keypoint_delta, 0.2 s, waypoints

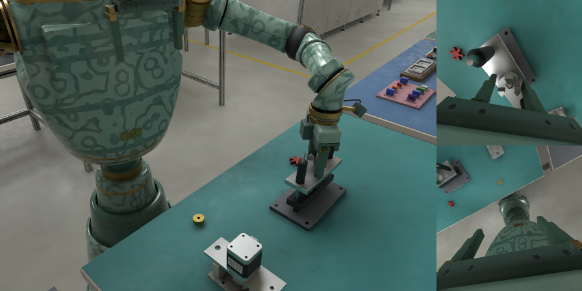R -131 216 665, 0 100 0, -84 0 -54, 110. L 229 492 665, 0 100 0, 3 0 -100, 52. Base. Camera 608, 0 55 83, 100 0 0

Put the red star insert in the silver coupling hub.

R500500500 L500487501 B500500500
